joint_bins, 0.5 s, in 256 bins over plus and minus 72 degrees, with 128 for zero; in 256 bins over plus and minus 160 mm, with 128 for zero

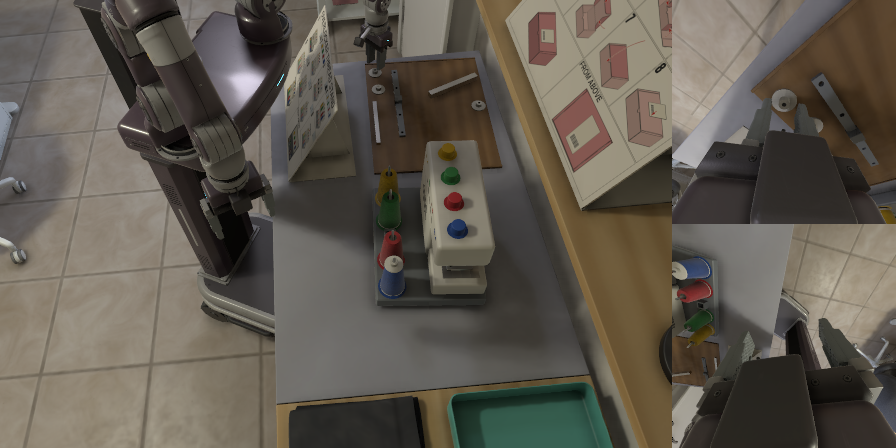R joints 33 -11 29 121 0 41 7, 274 -327 378, 0 0 -100, -64 -76 0, 94. L joints 65 53 44 69 -1 14 0, 222 532 52, 0 0 -100, 90 -44 0, 35. Torso joints 824. Base. Camera 696 -778 1226, -25 49 -83, 92 39 -5

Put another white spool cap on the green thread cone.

128 128 128 128 128 128 128 255 128 132 128 125 128 127 129 95 128 128 128 128
